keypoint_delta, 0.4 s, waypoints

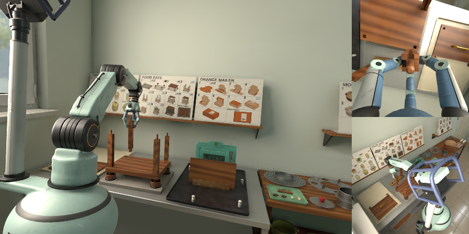R -265 250 1304, -1 97 -26, -85 13 51, 13, tips 0 -20 146, 18 11 146, -2 1 144. Base. Camera 533, 1 14 99, 100 -5 0

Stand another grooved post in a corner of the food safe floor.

R485513490472499496500497488t500516492i482483487m511495493 B500499500
